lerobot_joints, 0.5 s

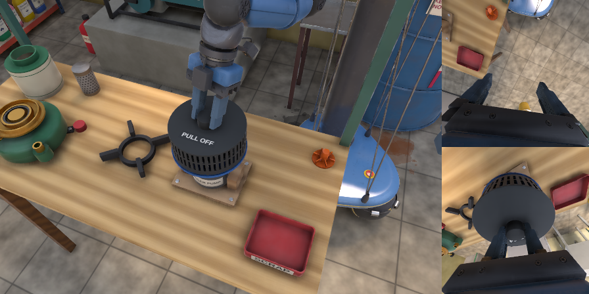R joints 29 18 101 0 -99 0, 534 -469 223, 30 -17 -94, 49 87 0, 37. L joints -24 52 63 0 -115 24, 638 -38 327, 0 0 -100, 0 100 0, 94. Torso joints 834. Base. Camera 973 -350 716, -59 -13 -80, -15 99 -4
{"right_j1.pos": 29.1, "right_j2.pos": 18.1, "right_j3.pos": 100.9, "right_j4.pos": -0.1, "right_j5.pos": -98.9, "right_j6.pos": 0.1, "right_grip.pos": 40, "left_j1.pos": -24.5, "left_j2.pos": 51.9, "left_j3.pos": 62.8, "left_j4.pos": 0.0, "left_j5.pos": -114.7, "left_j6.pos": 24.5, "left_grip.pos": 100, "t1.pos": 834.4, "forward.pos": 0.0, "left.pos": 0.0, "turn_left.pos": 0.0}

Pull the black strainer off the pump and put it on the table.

{"right_j1.pos": 29.1, "right_j2.pos": 20.1, "right_j3.pos": 104.0, "right_j4.pos": 0.1, "right_j5.pos": -104.0, "right_j6.pos": 0.1, "right_grip.pos": 29, "left_j1.pos": -24.5, "left_j2.pos": 51.9, "left_j3.pos": 63.0, "left_j4.pos": 0.0, "left_j5.pos": -114.8, "left_j6.pos": 24.5, "left_grip.pos": 100, "t1.pos": 834.5, "forward.pos": 0.0, "left.pos": 0.1, "turn_left.pos": 0.0}
